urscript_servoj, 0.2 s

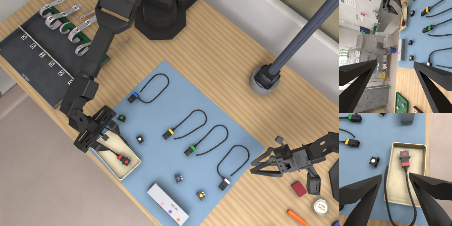R joints 17 36 70 30 73 91, 535 -226 923, -8 47 -88, 99 13 -3, 49. L joints 69 -11 133 88 -36 35, 314 145 1041, 80 -43 -41, -47 -2 -88, 66. Camera 521 10 1817, -20 -18 -96, -69 73 0
servoj([0.2924, 0.6325, 1.2181, 0.5199, 1.2689, 1.5903]) # right
rq_move(67) # right
servoj([1.2054, -0.1986, 2.3282, 1.5442, -0.6357, 0.6135]) # left
rq_move(0) # left

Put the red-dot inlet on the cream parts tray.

servoj([0.2664, 0.5268, 1.2948, 0.5166, 1.3047, 1.5810]) # right
rq_move(1) # right
